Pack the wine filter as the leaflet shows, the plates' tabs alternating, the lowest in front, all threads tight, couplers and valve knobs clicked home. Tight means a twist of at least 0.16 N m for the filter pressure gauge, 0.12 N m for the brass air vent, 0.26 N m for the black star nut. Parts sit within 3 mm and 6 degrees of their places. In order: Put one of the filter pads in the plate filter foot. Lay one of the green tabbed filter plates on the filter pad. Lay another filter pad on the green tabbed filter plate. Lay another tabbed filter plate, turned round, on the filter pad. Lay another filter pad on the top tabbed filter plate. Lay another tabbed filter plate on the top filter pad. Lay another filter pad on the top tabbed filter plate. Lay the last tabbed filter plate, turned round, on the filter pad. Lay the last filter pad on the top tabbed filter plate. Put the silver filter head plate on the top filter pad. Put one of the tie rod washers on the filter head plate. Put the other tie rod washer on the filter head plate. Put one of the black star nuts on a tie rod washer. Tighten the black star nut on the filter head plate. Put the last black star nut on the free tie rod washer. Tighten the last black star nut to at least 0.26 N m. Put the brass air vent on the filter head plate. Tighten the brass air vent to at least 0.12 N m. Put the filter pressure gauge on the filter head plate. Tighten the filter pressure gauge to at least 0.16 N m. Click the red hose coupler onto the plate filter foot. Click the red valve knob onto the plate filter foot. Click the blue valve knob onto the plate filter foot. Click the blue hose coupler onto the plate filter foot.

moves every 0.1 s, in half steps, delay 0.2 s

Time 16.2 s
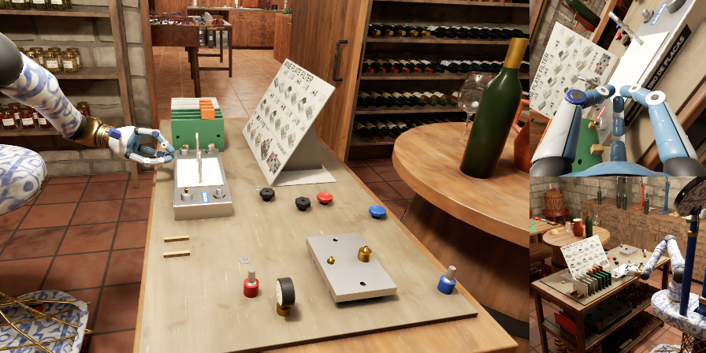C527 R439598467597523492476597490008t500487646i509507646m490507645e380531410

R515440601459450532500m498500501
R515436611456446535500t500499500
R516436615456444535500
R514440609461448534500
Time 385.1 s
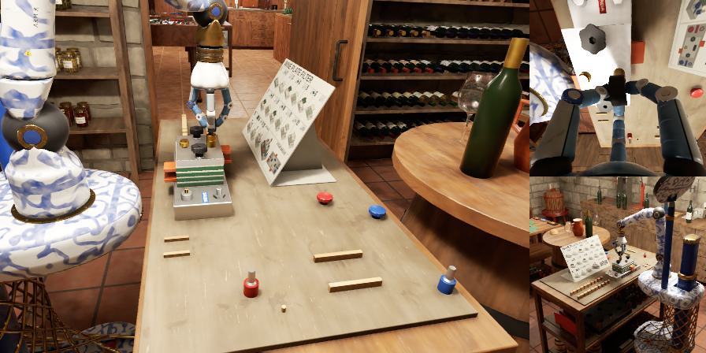C527 R468574458499600500593501463019t500485645i519508643m487510644e403482422

R500500500
hold
Rt499524485i488495495m515475484
hold
Rt499521488i489495496m517482486
Rt500509496i495498499m507492496
Rt500499500i500499500m500501500
Ri501500500m499501500
R501500502t500498500i501500500m498500500
Rt500498500i502501500m498500500
Rt500495500i504502500m496502500
Rt500485500i511507501m489505500
Rt500480500i513509502m486506501
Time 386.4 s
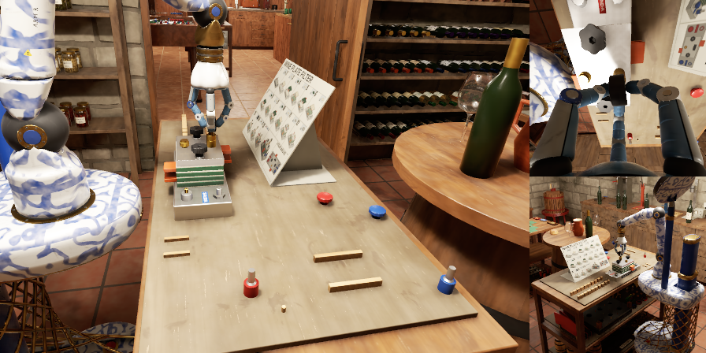C527 R468574458499600500593501463024t500482646i521510644m484511645e403482422

Rt500486500
Rt500494501i505504502m493503502
Ri500501501m496502501
R500498500i498500501
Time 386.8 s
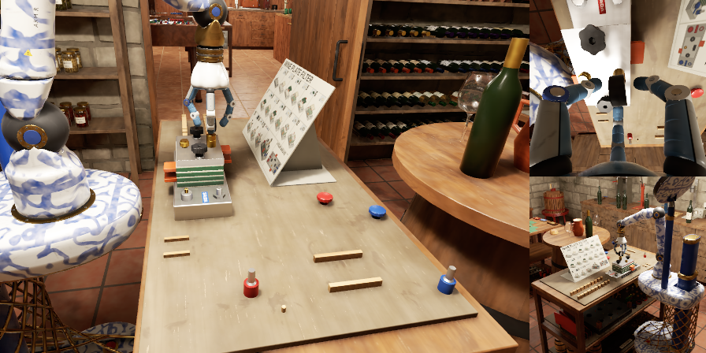C527 R468574458499600500593501463054t500464646i532518646m472517646e403482422

R500484500
R500466500
R500458500500502500500
R499462496500504500500
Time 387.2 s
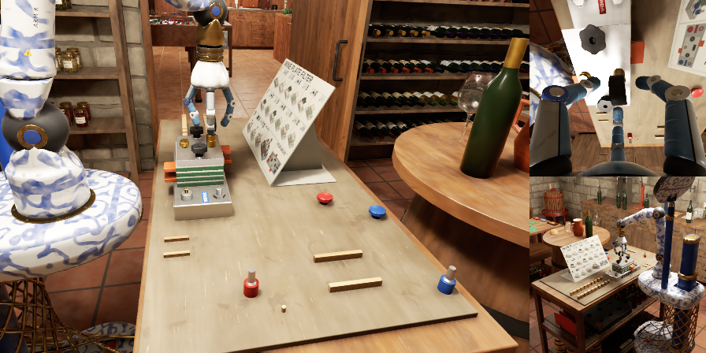C527 R468573458499600500593501463058t500463647i532519647m469518647e403482422

R499480476500508500500
R502498452502512499500
R503514423504514499500
R505524399504516499500
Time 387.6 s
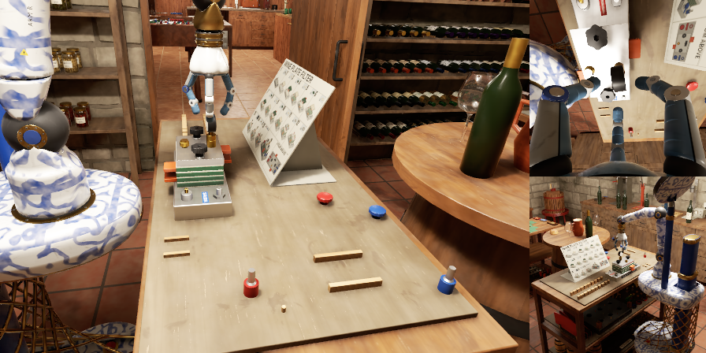C527 R468566456499600500592501460057t500463647i532519647m468519647e399482420

R507528385504518499500
R513532379504518499500
R519534377504520499500
R524536378503522500500
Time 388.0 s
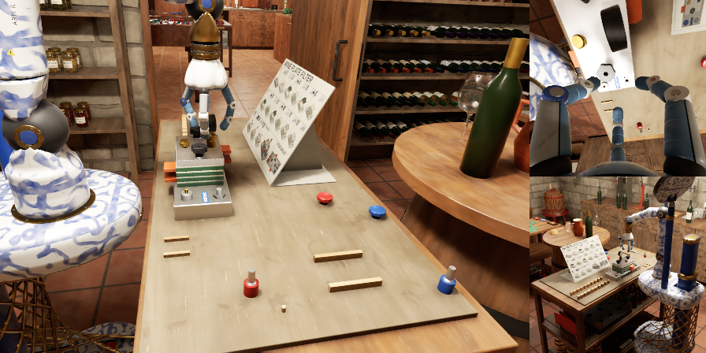C527 R469570437500600504586502450057t500463647i532519647m468519647e395481417

R528536380500526500500
R531536380498530501500
R536536381498532501500
R543538384496536501500
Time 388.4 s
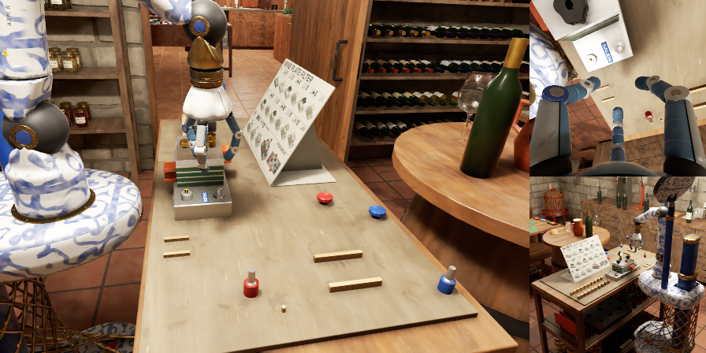C527 R474578412501600507577504437057t500463647i532519647m468519647e400482415

R547540386494540502500
R552540389494544502500
R556540397494546502500
R558538407491546502500
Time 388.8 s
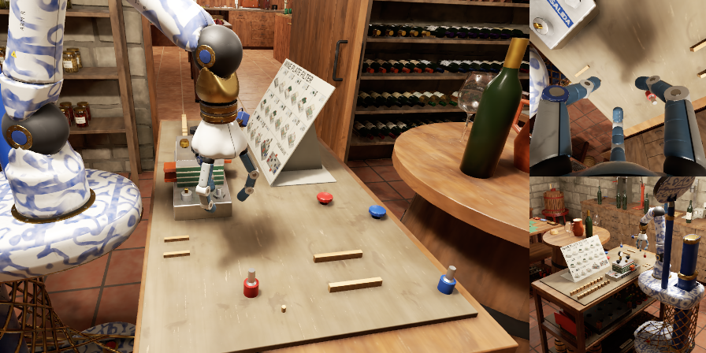C527 R483585388501600506558504419057t500463647i532519647m468519647e416485411

R553530426491540502500
R542524446493532500500
R526524471496520498500
R513528490
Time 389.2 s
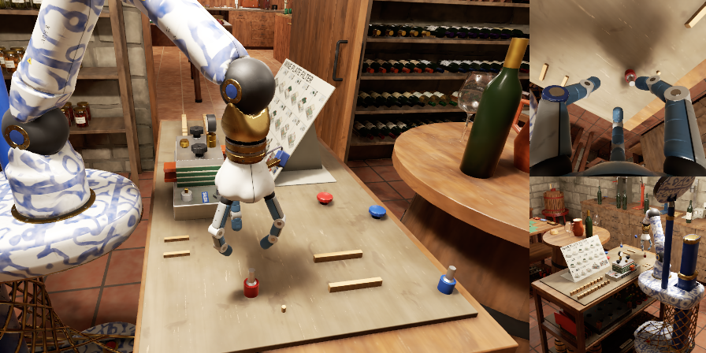C527 R494593368499600502530502405057t500463647i532519647m468519647e433493405

R504522499
hold
hold
hold
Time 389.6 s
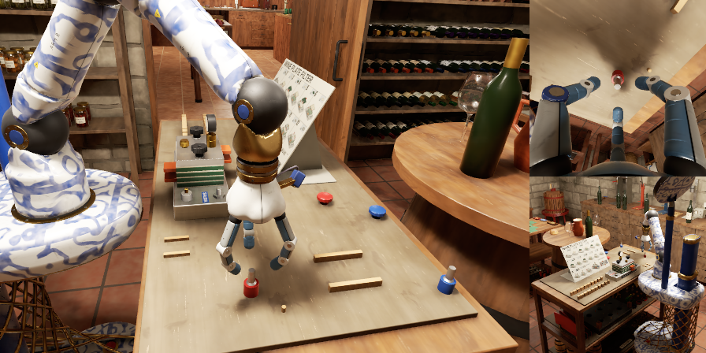C527 R497598364500600500522500402057t500463647i532519647m468519647e438497404

hold
R497516500t500502500i498499500m502499500
R496534498498500501500t500505500i495497500m504497500
R496540498t500505500m504497500
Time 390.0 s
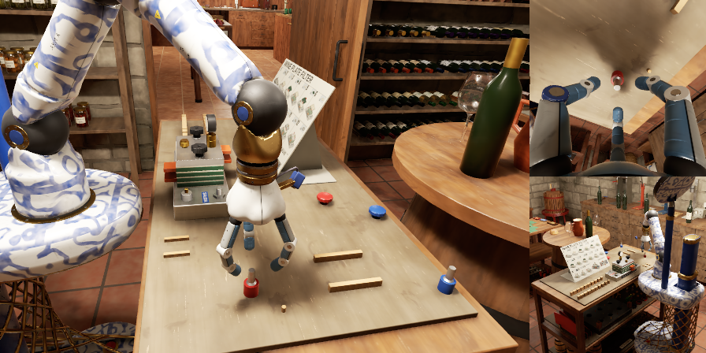C527 R497598364500600500522500402057t500463647i532519647m468519647e438497404

R499536498t500502500i498499500m502499500
R500536500t500507498i492495497m509495497
R500536500t500502500i498499500m502499500
R500534500t500506499i492495498m507496498
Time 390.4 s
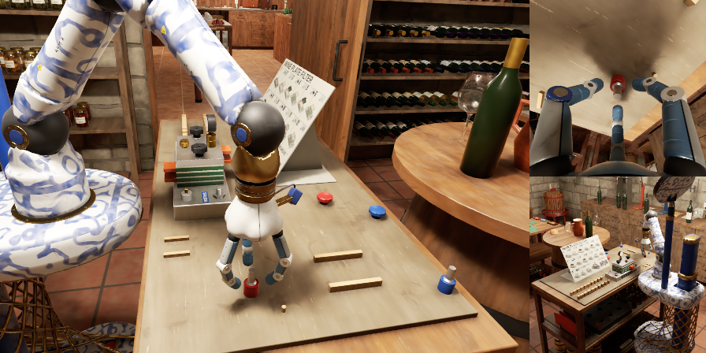C527 R497606364500600500522500402048t500468647i528516647m472516647e441499403

R500528500t500499501i502501501m498501501
R500516500
hold
R500500500
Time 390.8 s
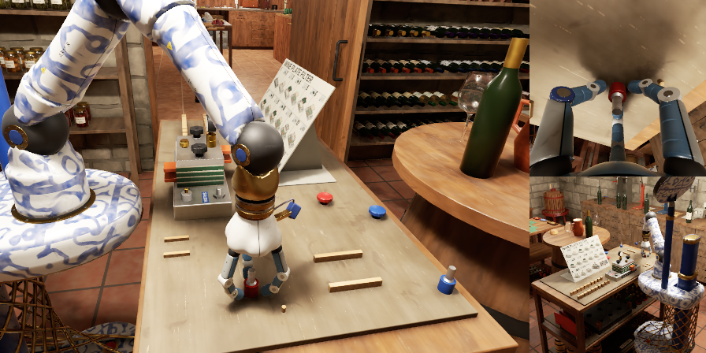C527 R497613364500600500522500402038t500472646i523513646m477514646e444502402

Rt500499500
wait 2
Rt500505500i496498500m504498500
hold
Rt500505500i496498500
Rt500505500i496498500m504498500
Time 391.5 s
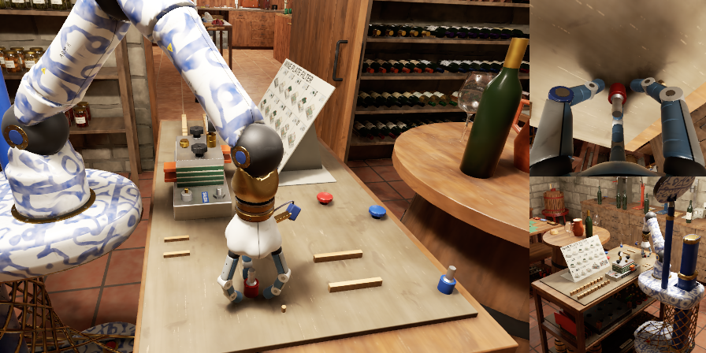C527 R497613364500600499522499402042t500471647i525515646m475515646e444502402

Rt500505500i496498500m503498500
Rt500505500i496498500m503498500
Rt500505500i496497500m504498500
Rt500505500i496497500m504498500
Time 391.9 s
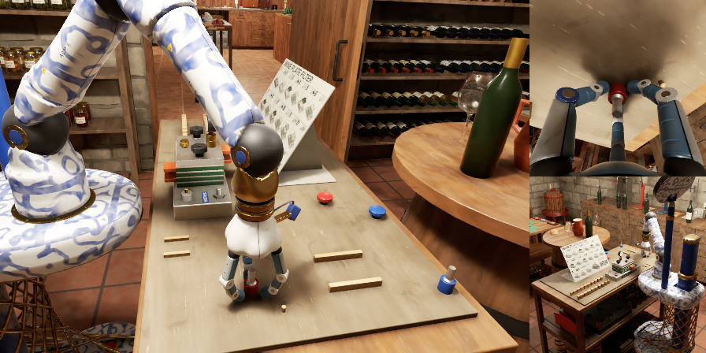C527 R497613364500600499522499402030t500478647i520512646m480512646e444502402

Rt500505500i496497500m504498500
Rt500500499i501500500m504497500
Rt500504498i496497498m503498498
Rt500509496i489493494m509494495
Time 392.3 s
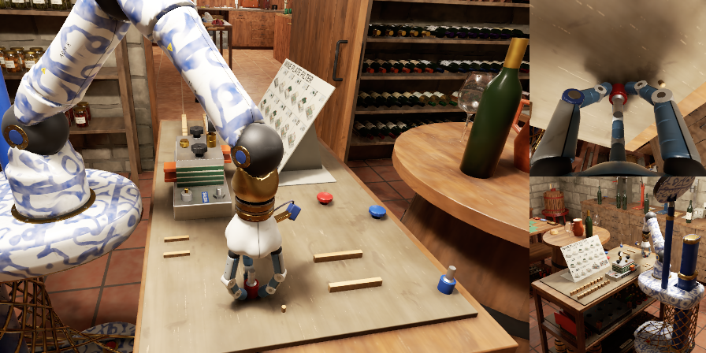C527 R497613364500600499522499402022t500482647i517510647m483510647e444502402

Rt500511495i487492493m510494494
hold
R500492500m510494495
R498478501500498500500t500509496
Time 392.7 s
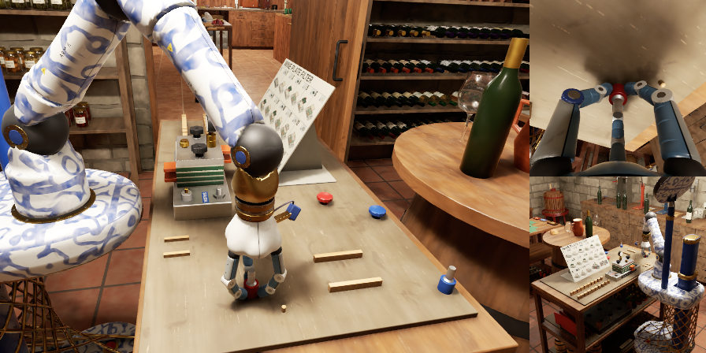C527 R497613364500600499522499402020t500483646i516509646m484509646e444502402

R501470514500494500500
R506474535500488500500
R509474563500482500500
R510470587500478500500
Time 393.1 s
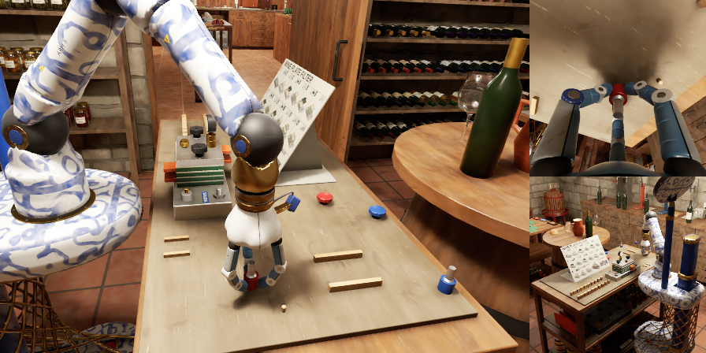C527 R497609366500600499525499403020t500483646i516510646m484510646e442500403

R510462607500474500500
R510460617501472502500
R509460623501470502500t500510496i488493494m511493494
R505462625501468502500t500511495i486492493m513492493
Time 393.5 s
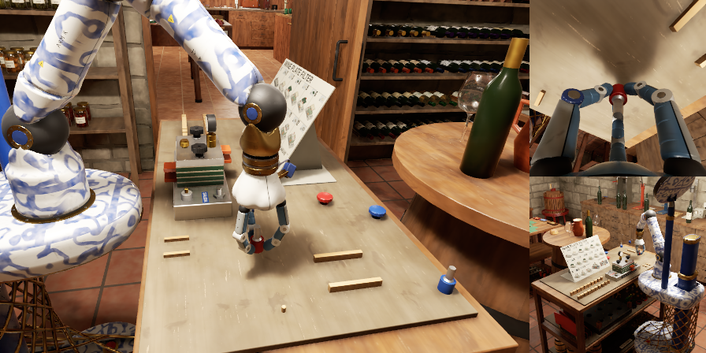C527 R499603385500600499541499409020t500483646i516510646m484509646e437496410

R504462626501466502500t500512494i485491492m514491492
R500464624501466502500t500511495i487491493m513492493
R498466626500466500500t500510496i489492494m511493494
R494468626501464502500t500509497i489493495m511494495
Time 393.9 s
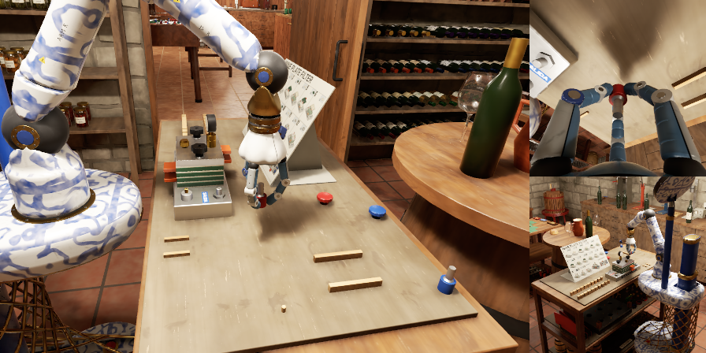C527 R500595411500600499561499421019t500483646i516510646m484509646e431492419

R489468627503460500500t500509496
R485470625503458500500t500510495i488493494m511494494
R479474627501456502500i489493494
R475478625501454502500t500509496
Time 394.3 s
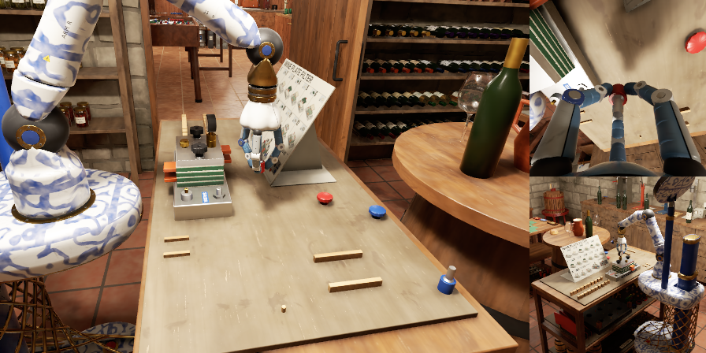C527 R498588437500600499580499440020t500483647i516510646m484510646e426490425

R467482624503448500500m510493495
R459484622503444500500i488492494m511493494
R448492618500440500500
R437500614500436500500i489493495m510494495
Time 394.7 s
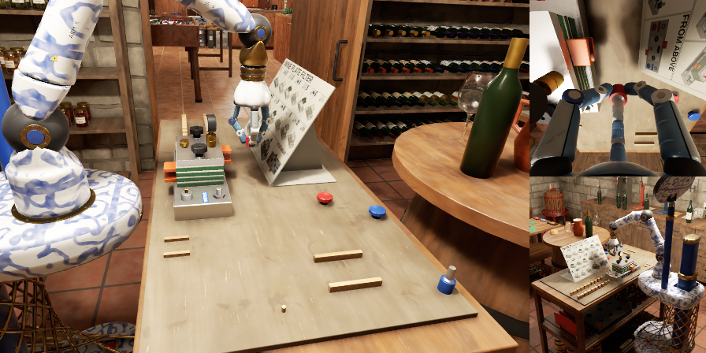C527 R492583464500600499596500472020t500483646i516510646m484509646e424490432

R422510600501430502500
R409520582504428502500i488493494m511493495
R410528557503434500500t500511495i486491493m513492494
R418530531501446502500t500512494i485490491m514491492
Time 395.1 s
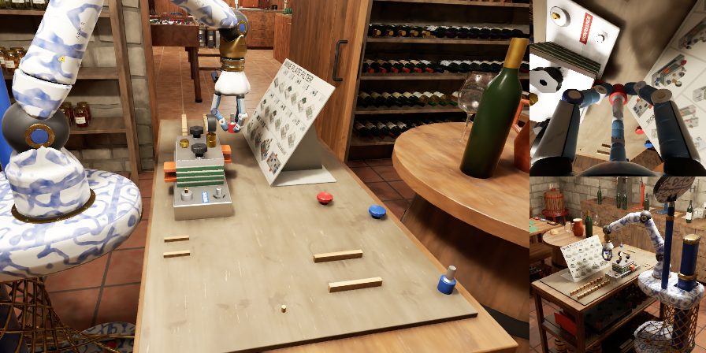C527 R477584486500600499598500520020t500483647i516510647m484510646e422490437

R440530512501462502500t500513494i484490491m515491491
R464526502501478502500
R484520499
R496510498500498500500t500509496i489493495m510494495
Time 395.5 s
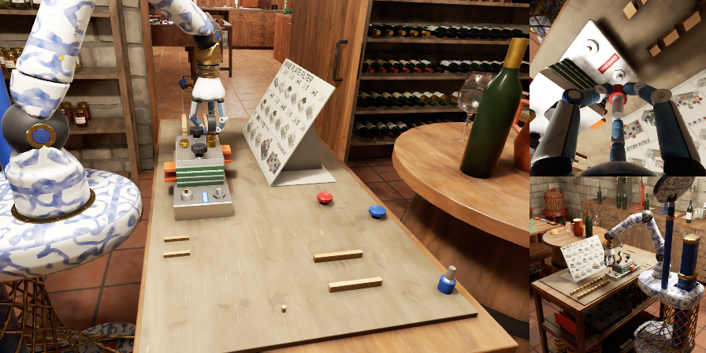C527 R462591492500600500585500552019t500483646i516509646m484509646e417489438

hold
hold
Ri489493494
R503502500501500502500
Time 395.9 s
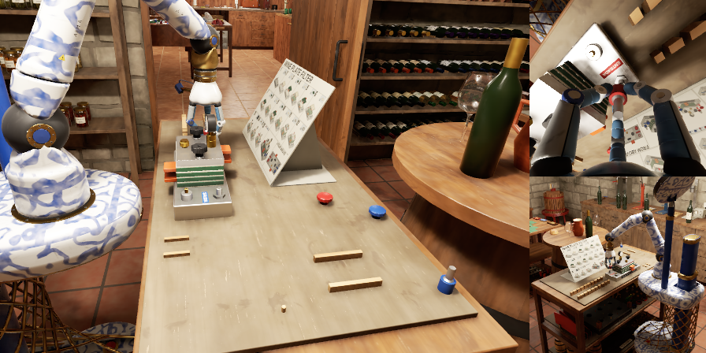C527 R461593492500600499584500554020t500483647i516509647m484509646e417489438

R504506502502500503500
R505508504501500504500
R505510504501500504500
R504510502
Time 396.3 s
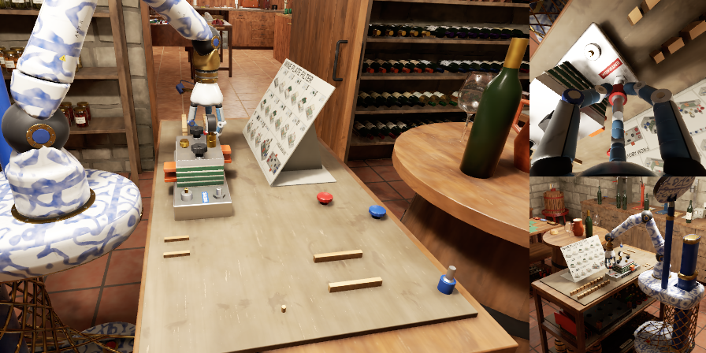C527 R462594492499600500584501554020t500483647i516509647m484509646e418489438

R504510502502500503500
R504510502502500503500
R507510502502500503500
R504506502
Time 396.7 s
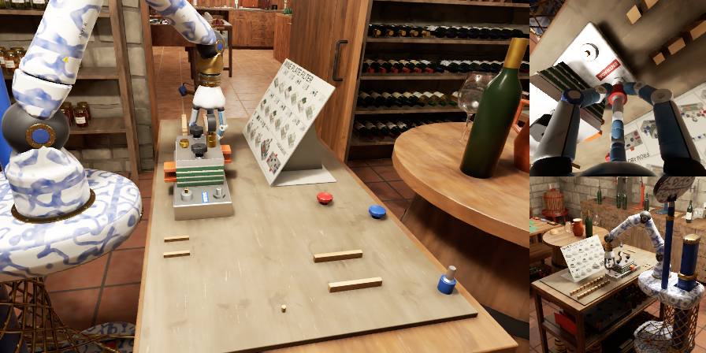C527 R463596493496600501584503554020t500483647i516509647m484509646e420490439

R500506500
R497506500
R500506500
R500504500
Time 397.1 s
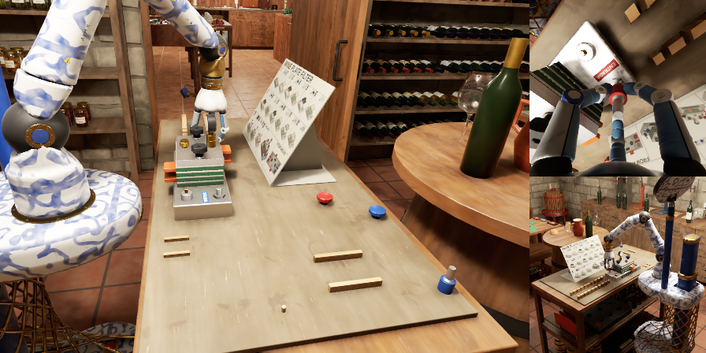C527 R463598493495600502584503554020t500483647i516509647m484509646e422491440

R500504500
R500506500
R500508500
R500510500t500510496i488493494m511493495
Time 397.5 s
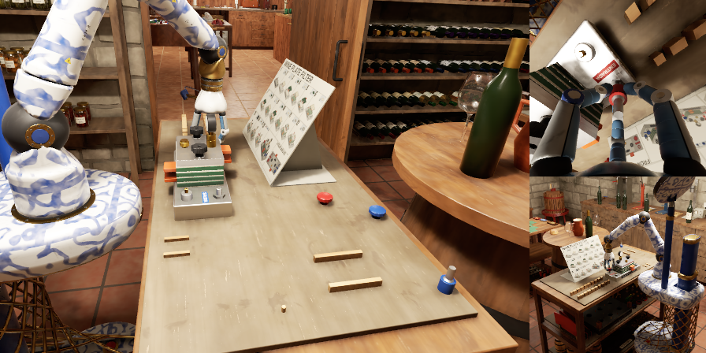C527 R463599493495600502584503554020t500483646i516509646m484509646e422491440

R500510500t500511495i487492493m513493494
R500510500t500509496i489493494m511494495
R500510500
R500510500
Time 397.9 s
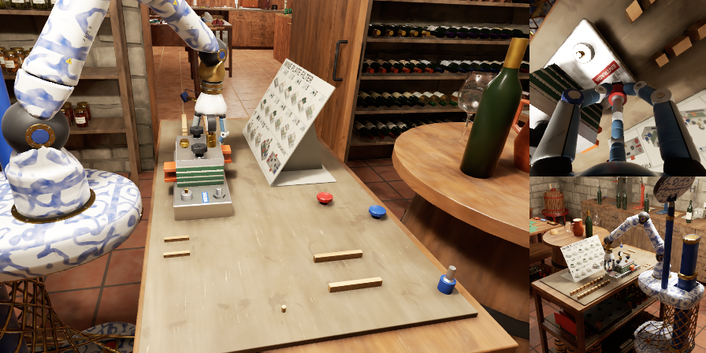C527 R463601493495600502584503554019t500483647i516509646m484509646e423492441

R500508500
hold
Rt500511495i488492494m512494494
R500500500t500513494i486491492m515492492
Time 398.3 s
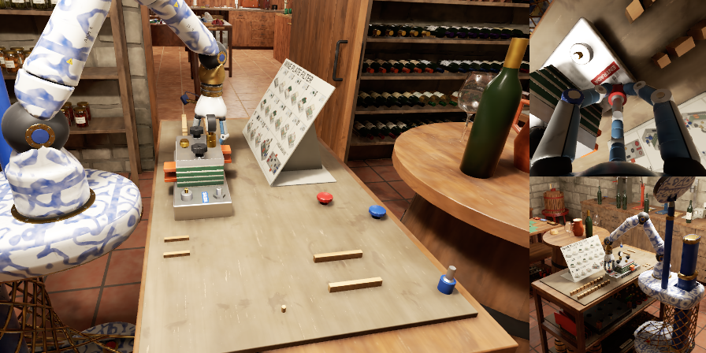C527 R463602493495600502584503554019t500483647i516509646m484509646e424492441

hold
hold
hold
hold
hold
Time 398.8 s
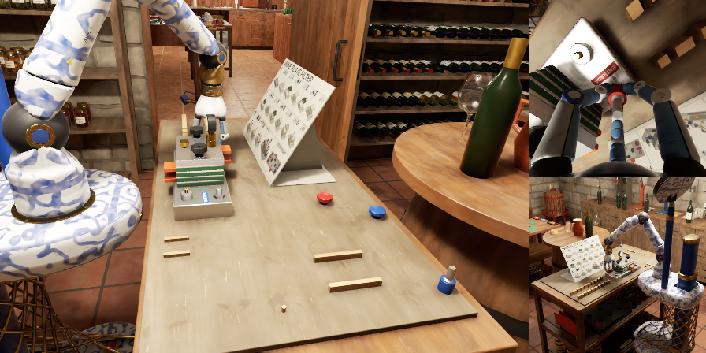C527 R463602493495600502584503554019t500483647i516509646m484509646e423492441

hold
Rt500518491i479488487m521489488
R500508500t500519490i478487486m522488487
R500516500
R500522500t500520489i477486485m523487485
R501526502t500522487i474485482m525485483
R501526502t500524485i471484479m528484480
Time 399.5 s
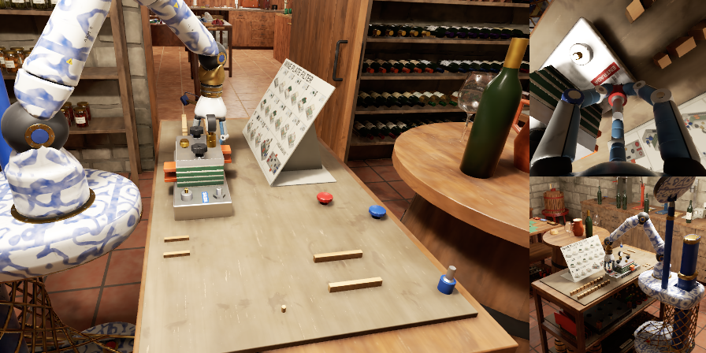C527 R463603493495600502584503554018t500484646i515508646m485509645e424493442

R501522502t500525485i470484478m529483480
R500514500
R500506500
R500502500
R501496502
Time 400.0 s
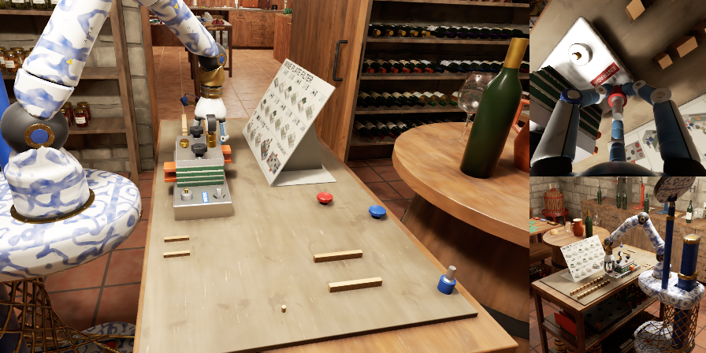C527 R463603493495600502584503554017t500484645i515507645m485509644e424493442

hold
Rt500523487i473485481m527484482
Rt500524486i472485480m528484480
Rt500526485i470484478m529483479
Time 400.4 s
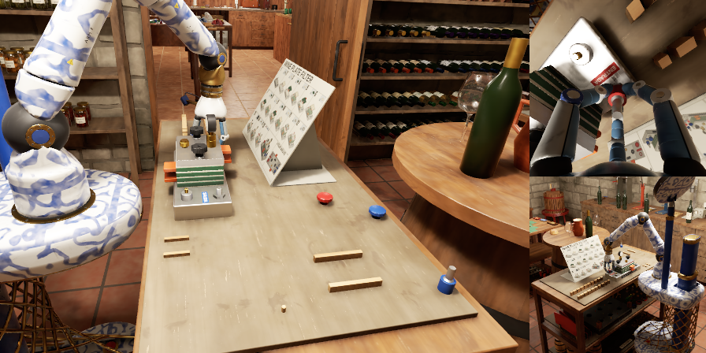C527 R463603493495600502584503554018t500483646i515507645m485509645e424493442

R500498500t500520490i476488485m523487486
Rt500507497i491495496m509495496
Rt500499500i501500500m500500501
Rt500499500i501500500m499500500
Rt500499499i501501499m499501499
Rt500498499i501501499m498501499
Rt500494500i505503500m495503500
Rt500493500i505504501m493504501
Ri505504501m495503501
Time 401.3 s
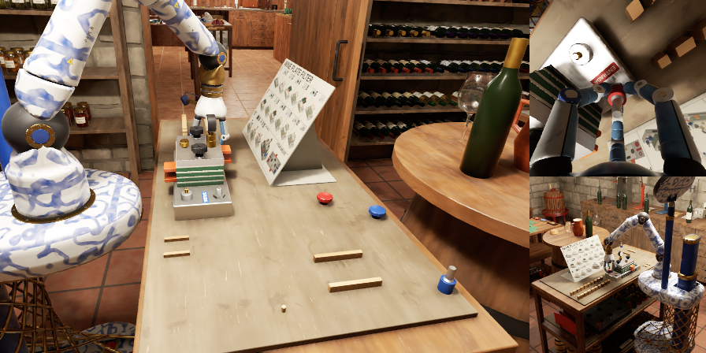C527 R463602493495600502584503554024t500480646i518509645m482510645e424493442

Rm498501501
R500496500t500499501
R500480500m500500501
R500462500
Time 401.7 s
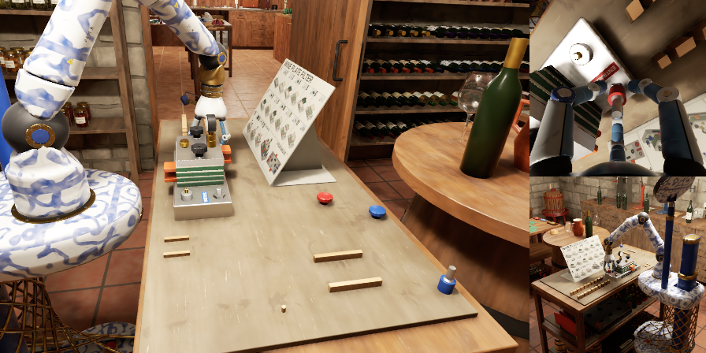C527 R463602493495600502584503554037t500474646i523513646m476513646e424493442

R500450500
R502446499500502500500
R506444495501512502500
R517444485502526503500
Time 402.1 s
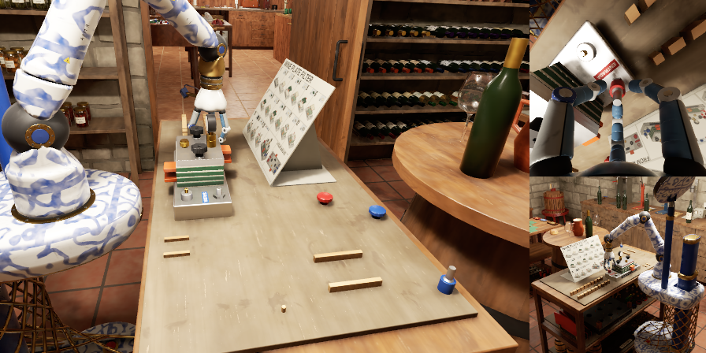C527 R463596493495600502584503554038t500473647i523513646m476513647e421491439

R540446463506544505500
R563452441510556510500
R583460424513564515500
R594472418516566518500
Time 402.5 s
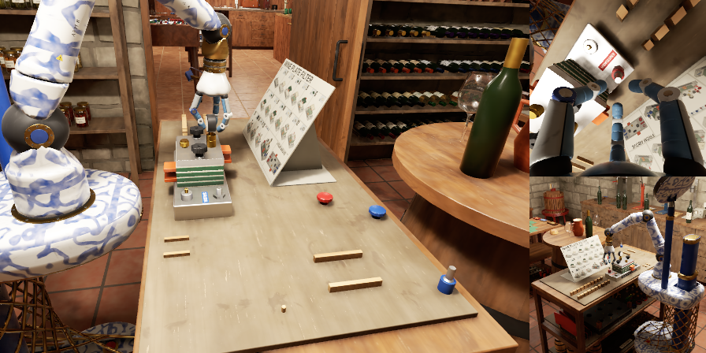C527 R467584489494600505592503538038t500473647i523513646m476513647e418488435

R600484414515564521500
R602494412513560520500
R604502416510556520500
R604508418506552518500
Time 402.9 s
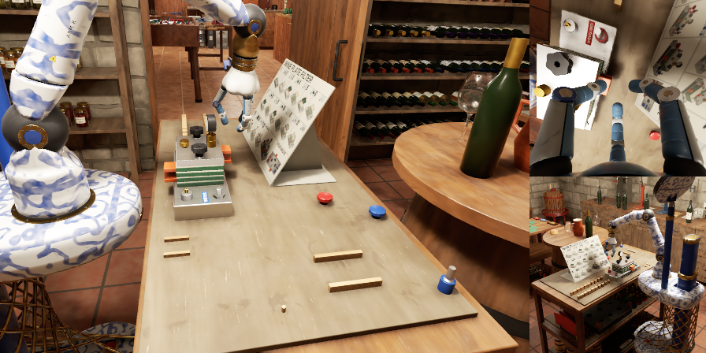C527 R485577473487597520599514494038t500473647i523513646m476513647e424489429

R606516422502548516500
R605524427497546512500
R606534434489540508500
R606544442480532503500
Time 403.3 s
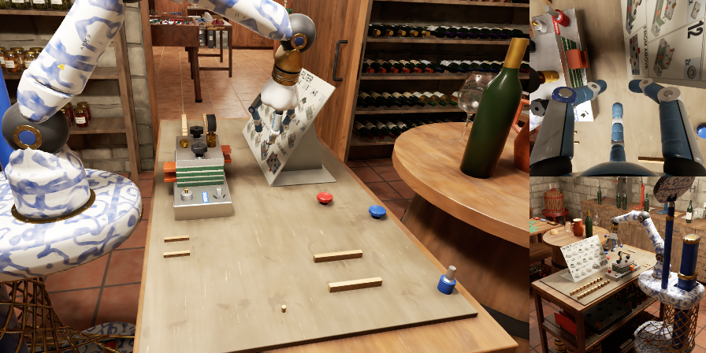C527 R507579457484594530587528459038t500473647i523513646m476513647e440498425

R602558457470522493500
R593570474463512483500
R566572496463502480500
R543568508469496481500
